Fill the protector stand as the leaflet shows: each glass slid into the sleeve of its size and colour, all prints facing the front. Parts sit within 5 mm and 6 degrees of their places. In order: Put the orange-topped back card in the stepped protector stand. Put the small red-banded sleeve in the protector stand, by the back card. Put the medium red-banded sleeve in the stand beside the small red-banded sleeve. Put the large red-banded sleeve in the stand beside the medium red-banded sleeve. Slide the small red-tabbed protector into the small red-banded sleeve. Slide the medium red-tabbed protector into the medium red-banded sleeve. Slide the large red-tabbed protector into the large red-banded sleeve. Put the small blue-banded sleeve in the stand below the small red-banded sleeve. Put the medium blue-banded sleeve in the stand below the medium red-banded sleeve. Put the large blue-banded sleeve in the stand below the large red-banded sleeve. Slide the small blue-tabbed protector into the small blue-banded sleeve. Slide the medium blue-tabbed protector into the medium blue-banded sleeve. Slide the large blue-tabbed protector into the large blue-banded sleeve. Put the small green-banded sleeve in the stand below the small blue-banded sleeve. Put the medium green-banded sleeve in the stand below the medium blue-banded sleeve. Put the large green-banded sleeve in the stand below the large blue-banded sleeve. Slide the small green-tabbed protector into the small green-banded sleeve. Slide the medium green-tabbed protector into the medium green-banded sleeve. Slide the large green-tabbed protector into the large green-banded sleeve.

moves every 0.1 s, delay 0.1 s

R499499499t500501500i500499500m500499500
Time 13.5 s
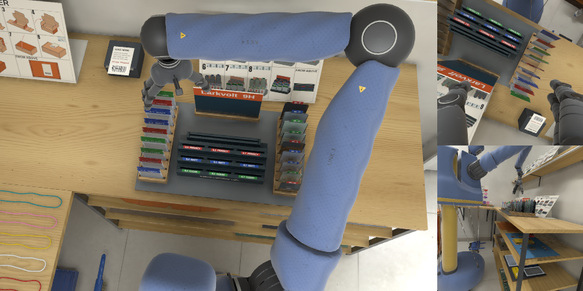C569 R468763392501600499403500475152t500408677i515590678m485590678e568648357

R499499498500494500500t500509500i500491500m500491500
R499498498500485500500t500512500i500488500m500488500
R499498498500474500500t500511499i500489499m500489499
R499499499500463500500t500508499i500490499m500490499e497493495
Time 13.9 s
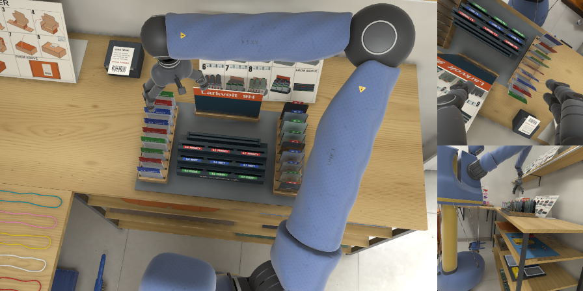C569 R468763392501600499411500455135t500420677i515578678m485578678e568647357

R499499499500457500500t500507500i500489500m500489500
R499498498501456500500t500506500i500488500m500488500
R499498499501462500500t500506500i500488500m500488500e498493496
R500498499500471500500t500507500i500488500m500488500
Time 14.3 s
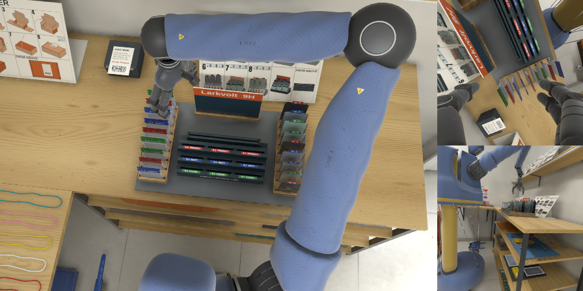C569 R468763392501600499453500412113t500428677i515564678m485564678e566643354

R499499499500482500500t500508500i500488500m500488500
R499500498500492500500t500508500i500488500m500488500
Rt500509500i500488500m500488500
Rt500509500i500488500m500488500
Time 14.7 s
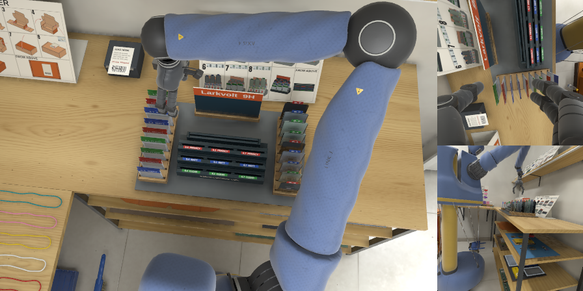C569 R468763392501600499469499405089t500438677i515550678m485550678e566642354

Rt500510500i500488500m500488500
Rt500510500i500488500m500488500
Rt500510500i500488500m500488500
R499498498t500512500i500488500m500488500
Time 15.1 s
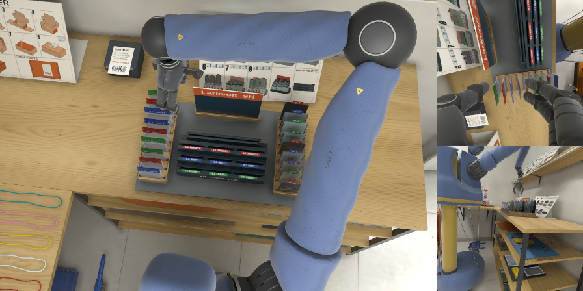C569 R468763392501600499469499405063t500450677i515535678m485535678e566642354

R499497498t500512500i500488500m500488500
Rt500512500i500490500m500490500
Rt500512500i500495500m500495500
R499499498t500512500i500497500m500497500
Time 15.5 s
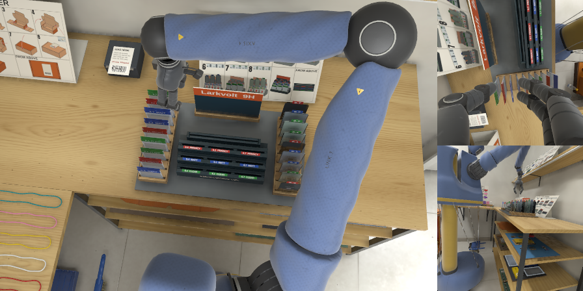C569 R468762392501600499469499405036t500465677i515523678m485523678e566642353

Rt500512500i500498500m500498500
Rt500505498i500494498m500494498
Rt500503500i500499500m500499500
Rt500504499i500497499m500497499
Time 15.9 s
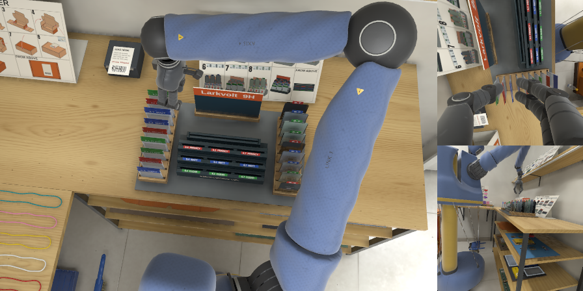C569 R468762392501600499469499405022t500475676i515519677m485519677e566642353

Rt500501501i500502501m500502501 B494500499
Rt500502500i500499500m500499500 B484500496
Rt500500501i500502501m500502501 B474501493
B463502490
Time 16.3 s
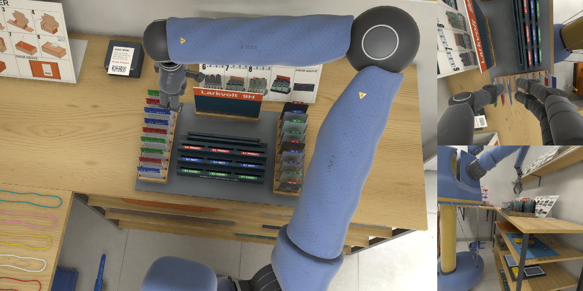C569 R471763386501600499468499405020t500477676i515520678m485520678e569642346

B454502488
B446502486
B440502484
B434502483
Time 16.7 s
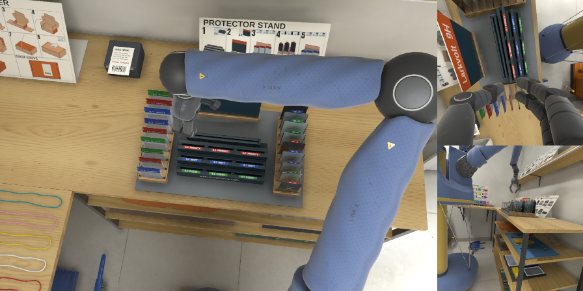C569 R483762364501600499464499407022t500477677i515521678m485521678e579642321

B433502482
B433503482
B434503482
B437502483
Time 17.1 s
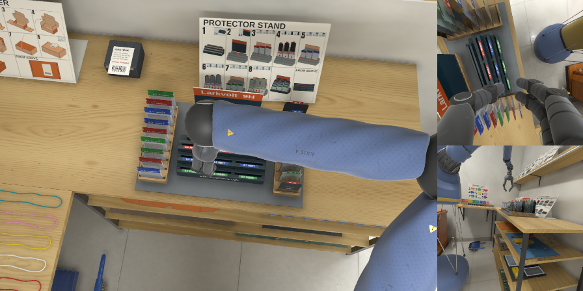C569 R496762336500600499459499409022t500477677i515521678m485521678e589642288

B442502485
B450502487
B459502489
B468501492
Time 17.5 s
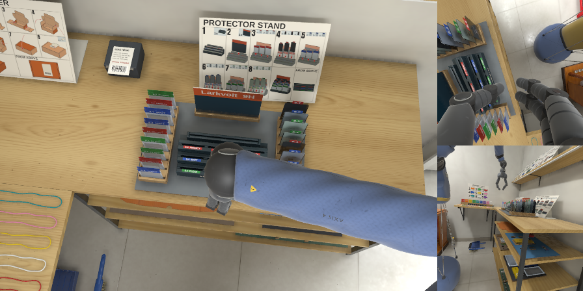C569 R505762314500600499455499411022t500477677i515521678m485521678e596643262

B480500495
B491500497
hold
hold
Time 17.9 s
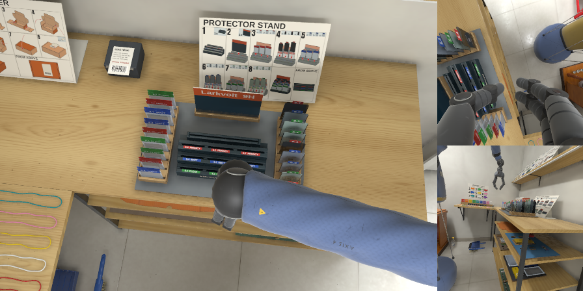C569 R508763309500600499454499411022t500477677i515521678m485521678e598643256

hold
hold
hold
hold
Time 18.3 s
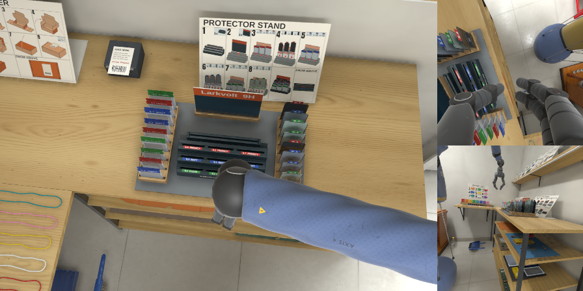C569 R508762308500600499454499411022t500477677i515521678m485521678e599642255

hold
R499499514500499502500
R499499530501497504500
R500499542501496506500e502512510
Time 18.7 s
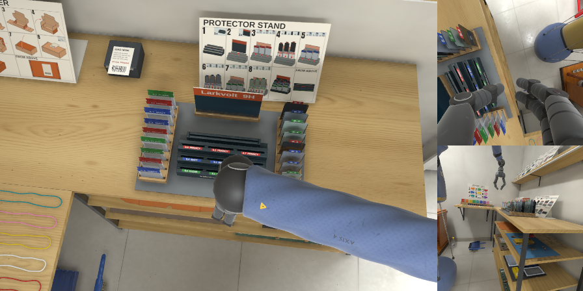C569 R507762315498600499456498410022t500477677i515521678m485521678e599644257

R501499549502495507500
R501498552502495508500e507525517
R500499553502495508500e509533521
R500500553503494508500e505529520
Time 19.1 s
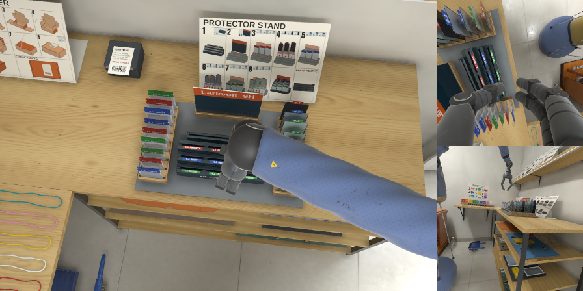C569 R508763337486599499463494407022t500477677i515521678m485521678e600653264

R500501553503494508500e499522517
R500500553503495509500e494519516
R499500552503495509500
R500501552503494508500
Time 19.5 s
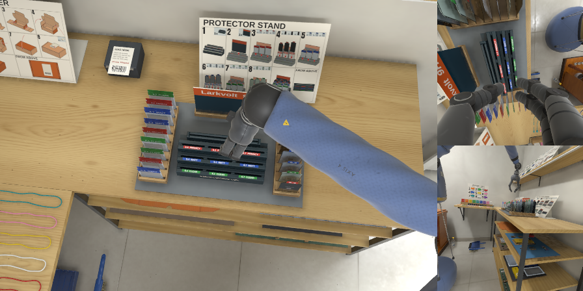C569 R508763360474597500472492404022t500477677i515521678m485521678e597661271

R501502553503494508500
R500503553503495509500
R500504553503495509500
R500506552503495508500
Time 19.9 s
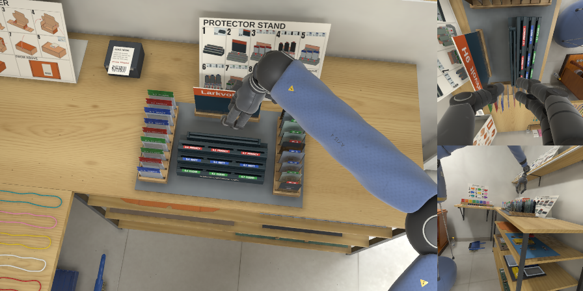C569 R508765383462593499482492402022t500477677i515521678m485521678e589671279

R499508550503495508500
R499510542502496507500
R499511533502497505500
R499512518
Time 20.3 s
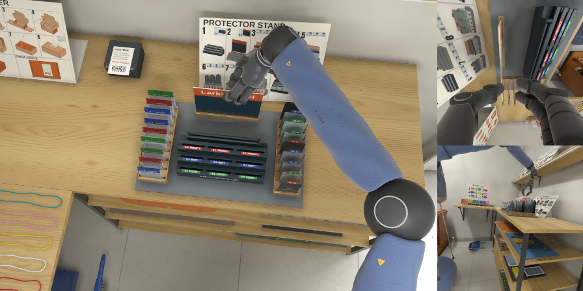C569 R508770402454589497489491401022t500477677i515521678m485521678e576682288

R498511504502500501500
R499506498
hold
hold
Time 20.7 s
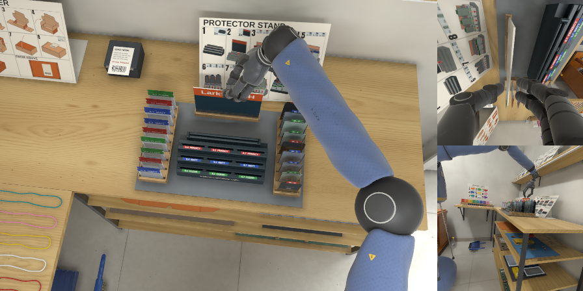C569 R508773404453588499489493401022t500477677i515521678m485521678e577685289

hold
hold
hold
R500498498
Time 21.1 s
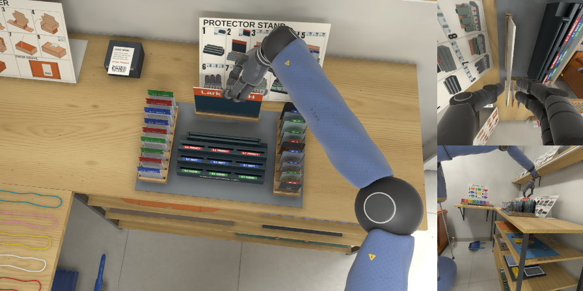C569 R508774404453588499489493401022t500477677i515521678m485521678e577685289

hold
hold
R499498498
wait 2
R498503499t500503499i500498499m500498499
R496508500500501500500t500506498i500496499m500496499
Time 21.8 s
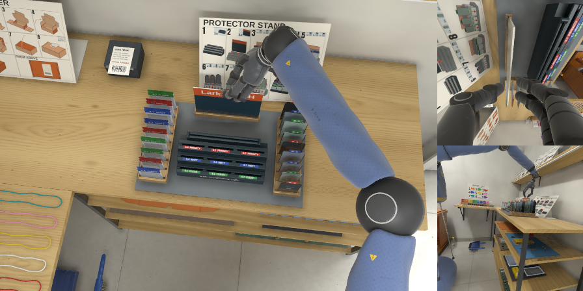C569 R508773404453588499489493401022t500477677i515521678m485521678e577685289

R496513500t500502500i500499500m500499500
R498514500t500505498i500496499m500496499
R499514499t500501501i500498501m500498501
R499511498t500503499i500498499m500498499
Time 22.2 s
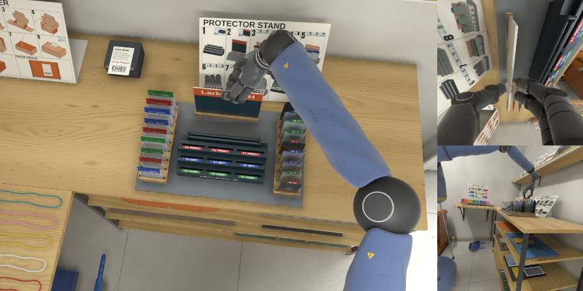C569 R507780404453588499488493401013t500482675i515518677m485518677e577689290

R500506498t500507498i500494498m500494498
Rt500501500i500498500m500498500
R499498498t500503499i500497499m500497499
Rt500498501i500502501m500502501
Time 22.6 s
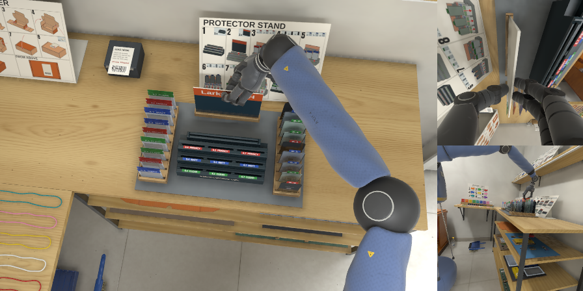C569 R507782404453588499488493401006t500486675i515514677m485514677e578690290

Rt500503499i500498499m500498499
Rt500501502i500498502m500498502
Ri500498501m500498501
Rt500501502i500497501m500497501
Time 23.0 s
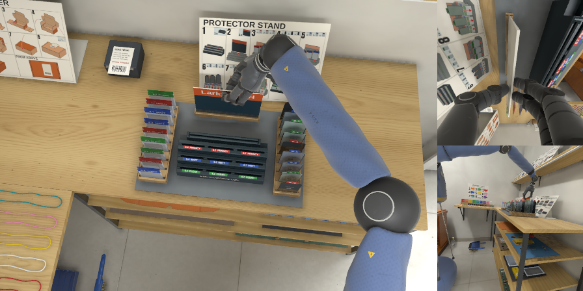C569 R507782404453588499488493401003t500487676i515513678m485513678e578690290

Rt500504500i500495500m500495500
Rt500505500m500495500
Rt500502499i500499499m500499499
Rt500507496i500496497m500495497
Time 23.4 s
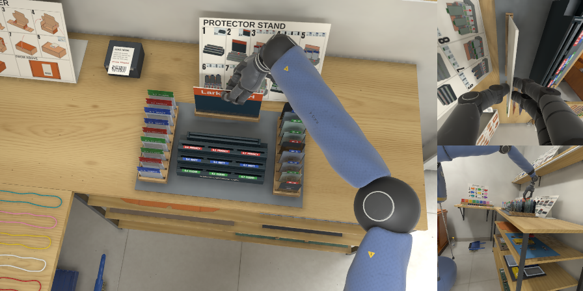C569 R507782404453588499488493401000t500488677i515510678m485511679e578690290

Rt500512494i500492496m500491496
Rt500514493i500490496m500489495
Rm500489495
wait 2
R499490498
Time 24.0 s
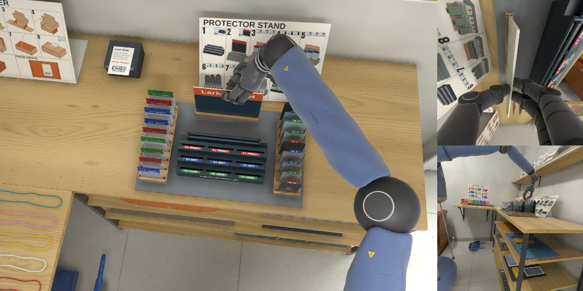C569 R507782404453588499488493401000t500490676i515510677m485510678e578690290

R499482498
R499472499
R499467497
R497464490
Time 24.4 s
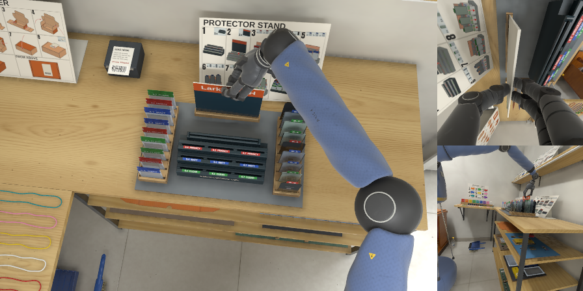C569 R507772404453588499488493401000t500490676i515510677m485510677e577684289

R496464482499500499500e501476490
R496464474499500498500e507474487
R495465468
R494470464500500498500
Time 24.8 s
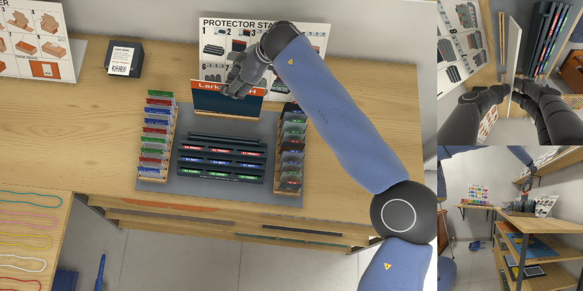C569 R506758394454589499488493401000t500490676i515510677m485510677e583672282

R493473462
R493478463499500498500
R493483465
R494491471499499498500
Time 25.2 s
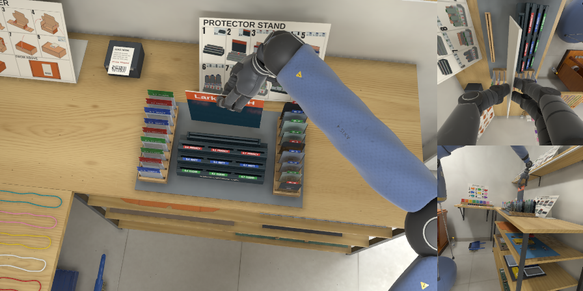C569 R503749379457590500487494401000t500490676i515510677m485510677e592664275

R496497478
R497504488
R499509495499500500500
R499507498
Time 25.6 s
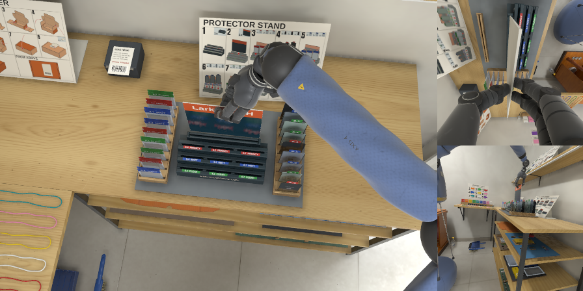C569 R503750373458591499487493401000t500490676i515510677m485510677e596664273

hold
hold
hold
R499500498500499500500
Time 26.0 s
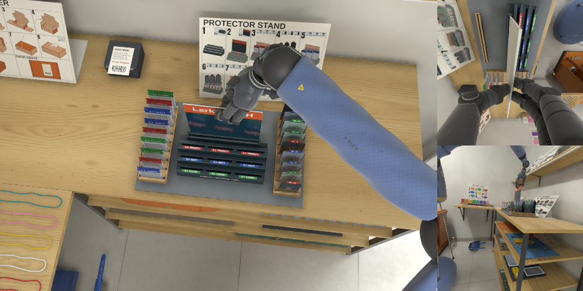C569 R503751373458591499488493401000t500490676i515510677m485510677e596664273

R499502498499498500500
R499503498499498500500
R499503498500498500500
R499504498
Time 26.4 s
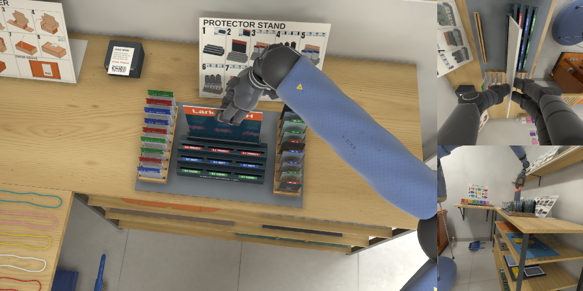C569 R503753373458590497490492401000t500490676i515510677m485510677e595665274

R499504498
R499504498
R499503499
R499501499
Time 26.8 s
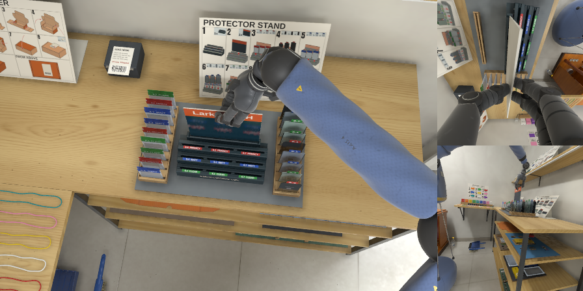C569 R503755373457590497491492401000t500490676i515510677m485510677e596666275

hold
hold
R497499498
R495501499500501501500
R498503499500501502500
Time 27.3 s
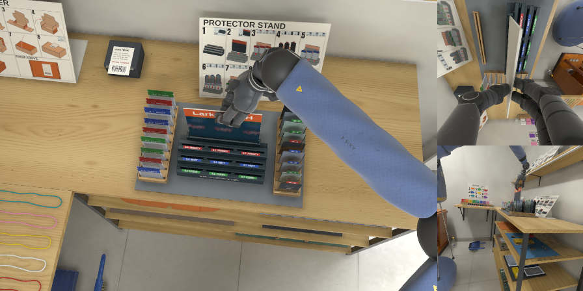C569 R502756373457590497491492401000t500490676i515510677m485510677e596667275

R503504499501500503500
R505506498501500503500e511509500
R504508498500500503500i500490496
R502510498500500502500
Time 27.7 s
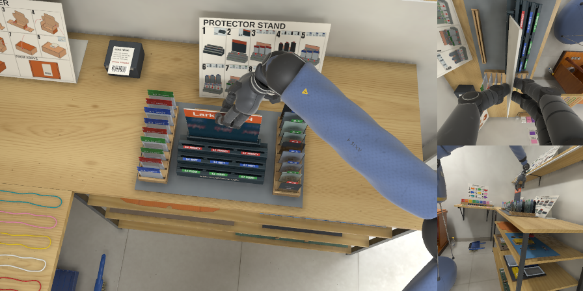C569 R503758373454589498490492401000t500490676i515510677m485510677e600670274

R500511498
R500509498
R500506498t500510496i500492497m500492497
Rt500503499i500497499m500497499
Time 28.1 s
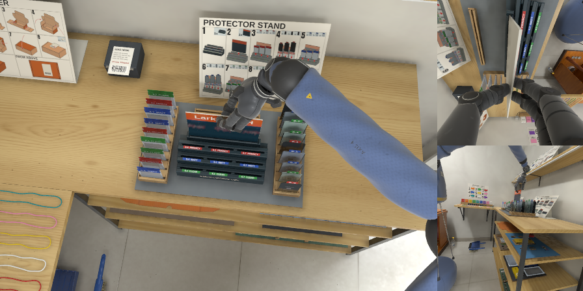C569 R504763373453588498490492401000t500490676i515510677m485510677e602673275

R499500499t500499500i500501500m500501500
R499499499t500498500i500502500m500502500
Rt500497500i500503500m500503500
Rt500496500i500504500m500504500
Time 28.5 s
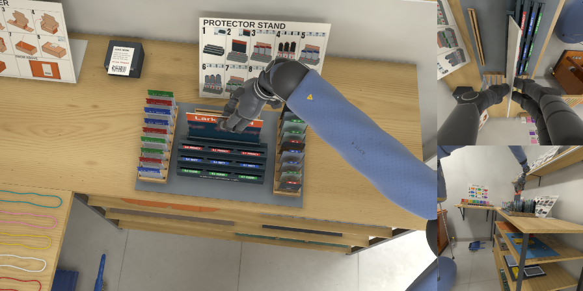C569 R504764373453588498490492401002t500487676i515511678m485512678e602673275

Rt500494500i500505500m500505500
Rm500503500
Rm500502500
hold
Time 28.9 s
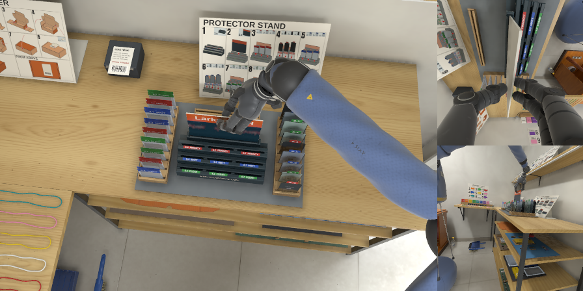C569 R504764373453588498490492401013t500481676i515516678m485517678e603673275

Ri500501500
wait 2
R499491499
R499482499
R499473498
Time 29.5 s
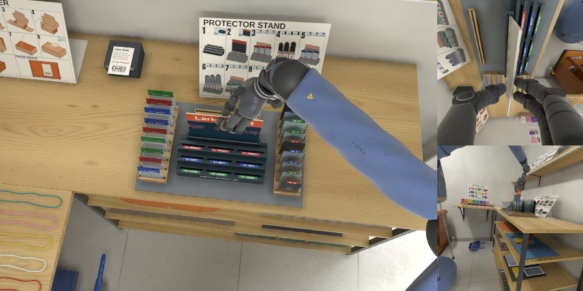C569 R504761373453588498490492401013t500481676i515517678m485517678e602671275

R497469498501499499500t500495500i500505500m500505500
R493470497503496496500t500487500i500513500m500513500
R488476495506492491500t500480500i500521500m500521500
R481482493510487486500t500475500i500525500m500525500
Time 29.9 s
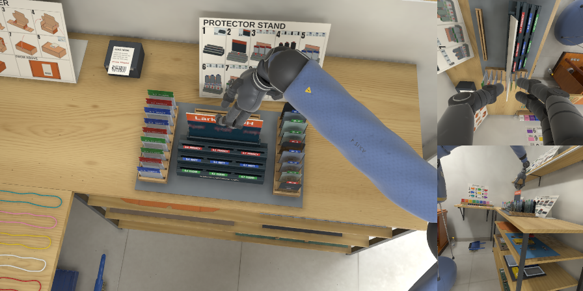C569 R502749372458591499496497400037t500469677i515529678m485528678e595662272

R476487491514483482500t500478500i500523500m500523500e452468496
R472494490516482481500e454478500
R469500489515482480500t500493500e454484501
R467506487515481480500
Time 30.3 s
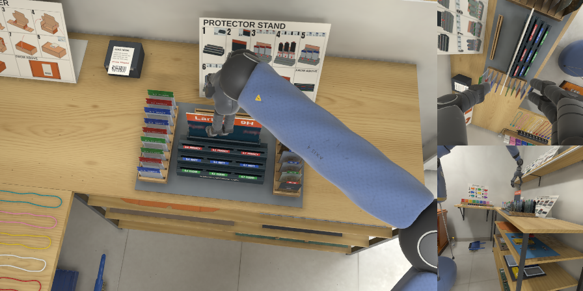C569 R492747369481598511523516404080t500448677i515551678m485550678e577651270

R464510486515481480500e452486499
R463515485516481480500e454493501
R462518485516482480500e451493500
R462522485516482480500e447494499
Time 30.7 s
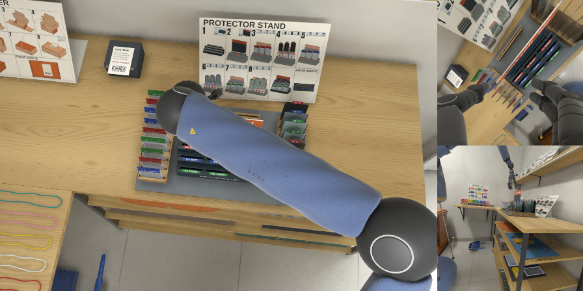C569 R478753364503595531555524420081t500447677i515551678m485551678e557645269

R463525485516482481500e451504504
R464529485516481481500e451510505
R466531486515481481500
R467531486516481481500e446513504
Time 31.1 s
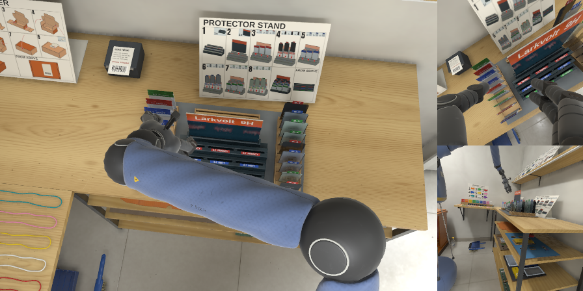C569 R463765360517583554580520444082t500447677i515551678m485551678e536646269

R469532486516482481500e450521508
R473533487516482481500e447522504
R475534488516481481500e444522500
R479531489516481481500e455530507
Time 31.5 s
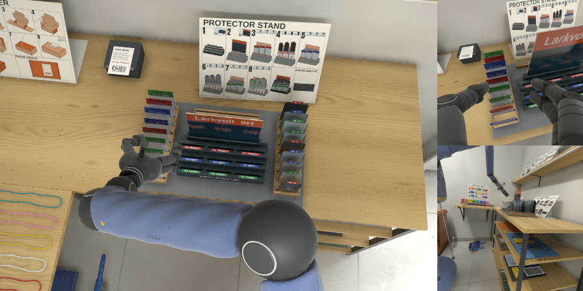C569 R451778356519563576596505472082t500447677i515551678m485551678e514653270

R482530490515482482500e459534508
R487528493513486485500e463529504
R491524494510490489500e473529507
R495519496505494494500e491528513
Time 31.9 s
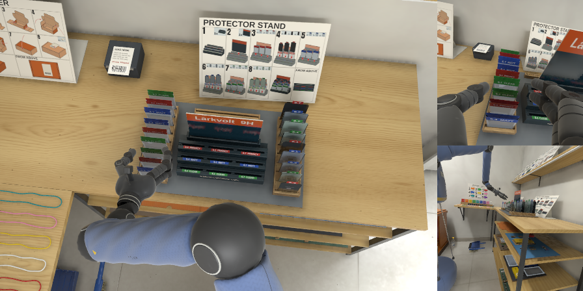C569 R445789353513544589599485493082t500447677i515551678m485551678e500665272

R498514498502498498500e501523514
R500507499
R501502499
hold
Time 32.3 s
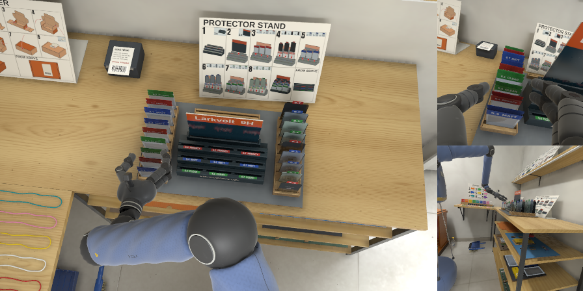C569 R445794353512542590599484494082t500447677i515551678m485551678e500670275

hold
hold
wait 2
R500499500
hold
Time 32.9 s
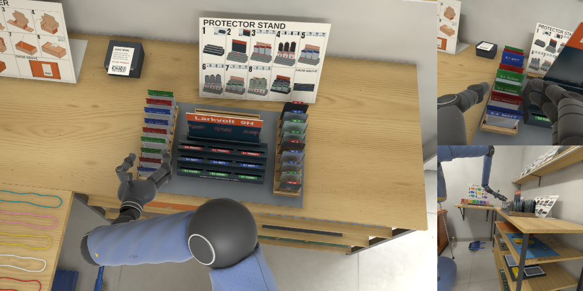C569 R445794353512542590599484494082t500447677i515551678m485551678e500670275

hold
hold
R498503499
R497507500t500503500i500497500m500497500
R498511500
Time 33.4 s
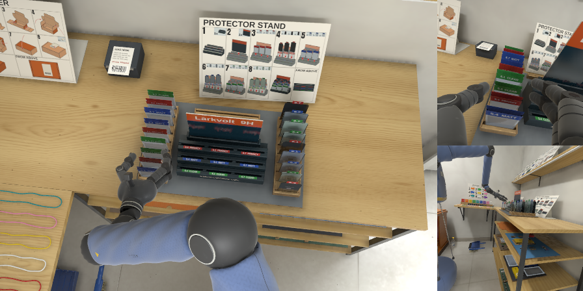C569 R445795353512542590599484494081t500447677i515551678m485551678e499672276

R499512499
R499510499t500503500i500498500m500498500
R499507499t500501500i500499500m500499500
R500503499
